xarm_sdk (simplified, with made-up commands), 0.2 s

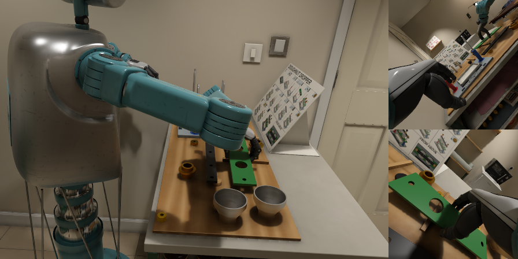R 478 -277 57, 3 5 -100, 85 -52 0, 62, tips 15 9 124, 21 86 125, 4 86 125. L 389 282 143, 30 -30 -91, -64 64 -43, 54, tips 15 -12 125, 21 -81 126, 4 -82 125. Base. Camera -124 -943 532, 49 77 -41, 86 -51 7
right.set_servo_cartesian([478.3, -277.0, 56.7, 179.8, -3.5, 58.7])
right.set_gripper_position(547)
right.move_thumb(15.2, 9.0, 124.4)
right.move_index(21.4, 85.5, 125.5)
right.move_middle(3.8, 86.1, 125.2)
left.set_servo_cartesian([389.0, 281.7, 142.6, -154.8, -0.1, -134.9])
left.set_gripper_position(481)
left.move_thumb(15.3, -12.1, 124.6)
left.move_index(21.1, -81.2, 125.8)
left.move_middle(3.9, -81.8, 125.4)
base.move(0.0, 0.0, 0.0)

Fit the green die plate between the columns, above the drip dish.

right.set_servo_cartesian([494.3, -244.8, 86.7, 179.7, -3.0, 58.7])
right.set_gripper_position(415)
right.move_thumb(17.3, 43.2, 117.4)
right.move_index(21.0, 63.7, 122.6)
right.move_middle(3.9, 73.1, 123.3)
left.set_servo_cartesian([389.1, 282.0, 142.4, -154.8, -0.1, -134.9])
left.set_gripper_position(482)
left.move_thumb(15.6, -12.1, 124.6)
left.move_index(21.1, -81.4, 125.8)
left.move_middle(3.9, -81.8, 125.3)
